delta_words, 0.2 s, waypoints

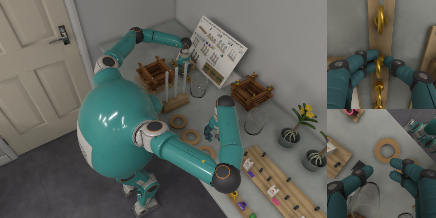R 245 972 619, 0 100 -1, -97 0 23, 25, tips 0 -22 146, 12 21 147, -12 20 146. L 139 1154 1250, -1 100 0, -86 -1 -51, 8, tips 0 12 146, 12 -12 146, -12 -13 147. Base. Camera 1178, 1 78 63, 100 -1 0

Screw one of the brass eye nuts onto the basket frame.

R right 0 close 1t500501500i500500500m500500500 L right 1 up 14 away 1 tipaway 0 close 8t500494498i500503499m500506498
